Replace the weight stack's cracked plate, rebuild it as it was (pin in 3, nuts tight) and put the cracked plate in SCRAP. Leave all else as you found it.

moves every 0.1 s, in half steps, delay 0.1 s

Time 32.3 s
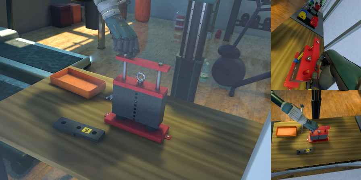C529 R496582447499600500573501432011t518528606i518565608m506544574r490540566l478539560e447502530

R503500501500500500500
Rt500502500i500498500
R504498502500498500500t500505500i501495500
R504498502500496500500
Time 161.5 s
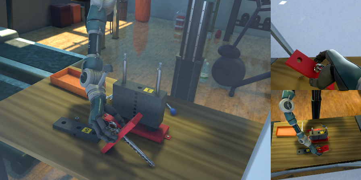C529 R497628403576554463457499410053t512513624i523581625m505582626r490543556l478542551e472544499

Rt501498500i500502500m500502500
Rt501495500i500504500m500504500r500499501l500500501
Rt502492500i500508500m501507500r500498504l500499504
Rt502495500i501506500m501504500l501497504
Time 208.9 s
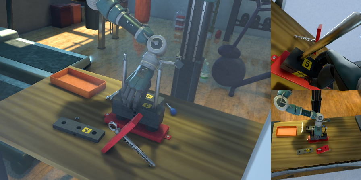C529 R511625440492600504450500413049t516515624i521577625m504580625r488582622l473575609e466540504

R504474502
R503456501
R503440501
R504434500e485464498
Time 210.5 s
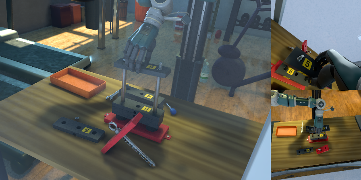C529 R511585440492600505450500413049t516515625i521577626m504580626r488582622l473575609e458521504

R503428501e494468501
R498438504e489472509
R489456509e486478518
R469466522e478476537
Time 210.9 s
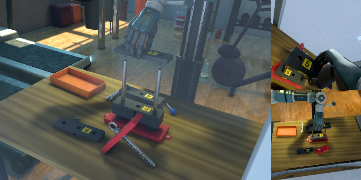C529 R510573441492600505450500413049t516515625i521577626m504580626r488581622l473575609e456514506

R450470536500502500500e467474563
R430472551500504500500e459480592
R417476559e461482612
R412484563500504500500e466482623
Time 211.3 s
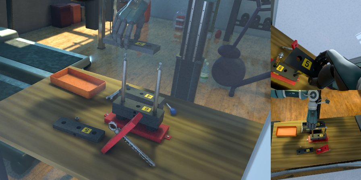C529 R498568448492600505448500414049t516515625i521577626m504580626r488581621l473575609e451511517

R413494564500504500500e477488628
R417506567500504500500e488492628
R420518569500504500500e498498629
R427532567e506496619
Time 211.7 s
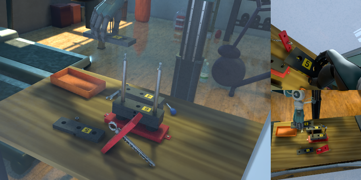C529 R478570463492600505446500416049t516515625i521577626m504580626r487581621l473575609e446509544

R432544569500504500500
R438552567
R443560567501504502500
R451568564
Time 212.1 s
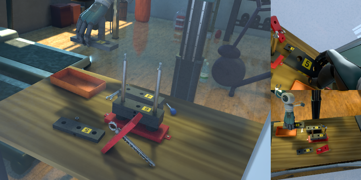C529 R463581477493600506444501417049t516515625i521577626m504580626r487581621l473575609e448509567

R455572564500502500500
R458574562
R461576562498504501500
R466578562
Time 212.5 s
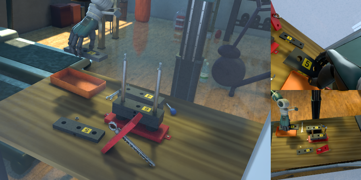C529 R451601492492600506443501418049t516515625i521577626m504580626r487581621l473575609e452508579

R469580560
R468582558500502500500
R471582559t499531492i499482496m501488497
R475576554
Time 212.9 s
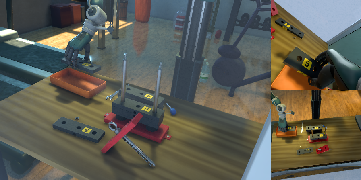C529 R445618503493600506442501419049t516515625i521577626m504580626r487581621l473575609e452509578

R479566546
R485546533
R492528521
R499508510
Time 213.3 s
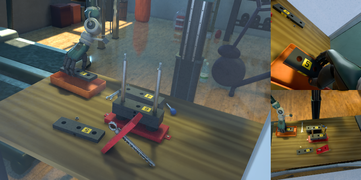C529 R440632512493600506442501419049t515515624i521577625m504580626r487581621l473575609e451514575

hold
hold
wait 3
R501490502500502500500
hold
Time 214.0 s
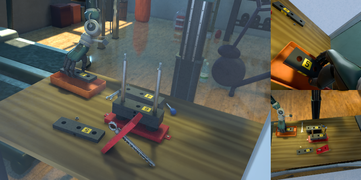C529 R440634513493600506442501419049t515515624i521577625m504580626r487581621l473575609e451515574

hold
hold
R504508500
R503526501500498500500e495520473
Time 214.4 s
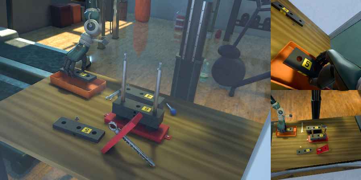C529 R440635513493600506441501419049t515515624i521577625m504580626r487581621l473575609e450515573

R504542502
R501542502498498501500
R505534504
R504516502
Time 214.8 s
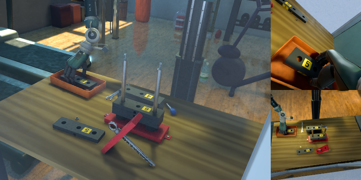C529 R440644513493600506443501418049t515514624i521577625m504580626r487581621l473575609e450520568

R503502501501500502500
hold
hold
hold
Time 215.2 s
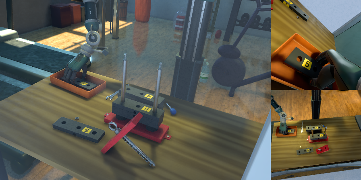C529 R440646513492600506443500418049t515514624i521577625m504580626r487581621l473575609e450523566

hold
R503498501t499516498i500491499m500494499r501498500
Rt500501500i500499500m500499500r500499500
Rt500499500i500501500m500501500r500501500l500501500
Ri500502500m500502500r500502500l500502500
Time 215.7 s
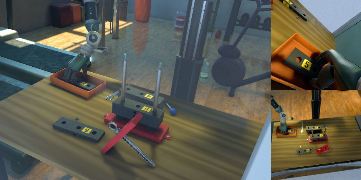C529 R440646514492600506442500418052t515511625i521577625m504580626r488581622l473575609e450523566

Rt500501500i500502500m500503500r500503500l500503500
Rt500499500i500502500m500503500r500504500l500504500
Rt500496500i500505500m500504500r500505500l500509500
Rt500497500m500502500r500502500l500506500
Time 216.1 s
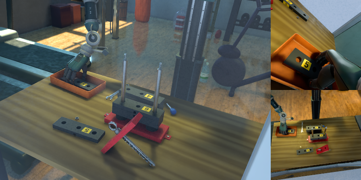C529 R440646513492600506442500418057t515510625i521580625m504583626r488585622l473579609e450523566

R503492501t500499500i500503500m500500499r500499500l500505500
R503480501t500501500m500499500l500503500
R503466501t500502500r500498500
R503454501
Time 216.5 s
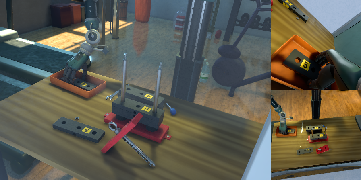C529 R440644513492600506443501418061t515508625i521584625m504584625r488585622l472586609e450522567

R503452501
R503460501
R502474499
hold
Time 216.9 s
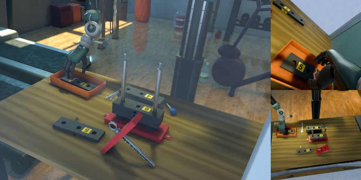C529 R440635513492600506442501418060t515509625i521584625m504584626r488584622l472587609e450516572

hold
hold
hold
R504488488500498500500t500497500i500503500m500503500r500503500l501501500
R506478472499494498500
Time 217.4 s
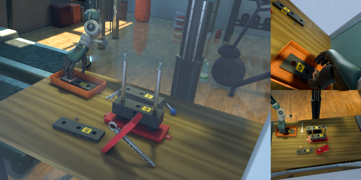C529 R440634513492600506442501418060t515509625i521584625m504584626r488584622l472587609e450515573

R509476447498490497500r500503500l500502500
R513478423498486497500l499502500
R515484396497484495500e487514445
R512494379497482495500e484518422
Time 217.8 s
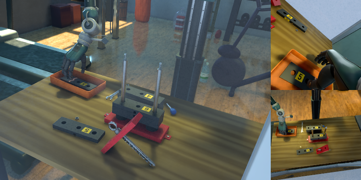C529 R441630503494600505448501414065t515507625i521587625m504587626r488588622l473589609e450515571

R507504373497482495500e486522407
R507512373497484495500e492524397
R503516373498488497500e499526390
R501520374499492498500e509526383
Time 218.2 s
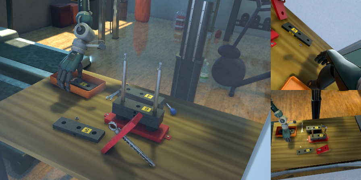C529 R443631476498600502460501409065t515507625i521587625m504587626r488588622l472589609e447519551

R501522377497494499500e519526380
R501524381497496499500
R500522394
R500518413
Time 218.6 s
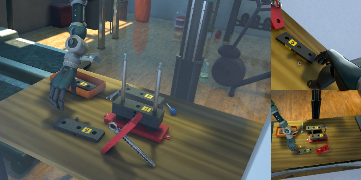C529 R443637449499600501464501407065t515507625i521587625m504587626r488588622l472589609e451525526

R501514441
R501510464
R501504483
hold
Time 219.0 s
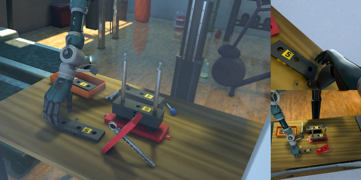C529 R442640434499600501464501407065t515507625i521587625m504587626r488588622l472589609e457528511

hold
hold
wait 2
R505500504
R505502504
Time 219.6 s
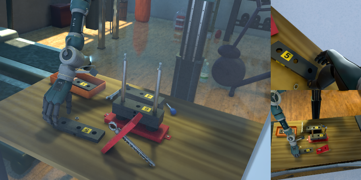C529 R442640434499600501464500407065t515507625i521587625m504587626r488588622l472589609e458528510

hold
hold
hold
R504510502
R502524503
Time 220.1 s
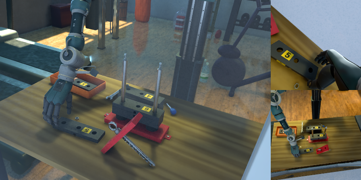C529 R442641434499600501464501407065t515507625i521587625m504587626r488588622l472589609e458529510

R503530501
R503526501
R504516502
hold
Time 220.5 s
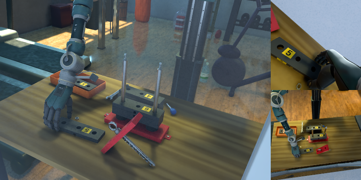C529 R442647434499600501464501407065t515507625i521587625m504587626r488588622l472589609e460534509

hold
hold
Rt500503500i500495500m500495500r500495500l500497500
Rl500497500
Rt500504500m500495500r500495500l500498500
